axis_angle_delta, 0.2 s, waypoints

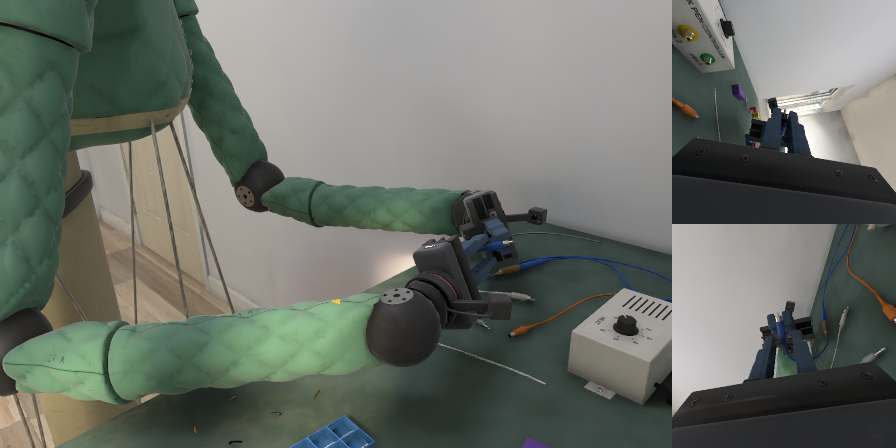R 583 -374 920, 73 68 5, 29 -24 -93, 24. L 617 -367 930, -20 -96 18, -29 24 93, 10. Camera 303 -1031 1252, 11 92 -37, 99 -14 -6

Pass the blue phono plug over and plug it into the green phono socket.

right position: 0.8 0.7 0.0; rotation: -0.53 0.40 -0.75 0.1
left position: 0.0 0.0 0.0; gripper: 0.7
